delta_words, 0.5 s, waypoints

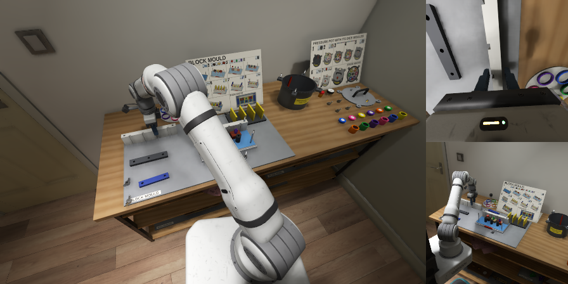R -282 616 580, 0 100 -1, -30 1 95, 34. Base. Camera 678, 0 77 63, 100 0 0

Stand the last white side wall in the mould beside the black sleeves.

R down 4 ccw 1 close 22 B500500500
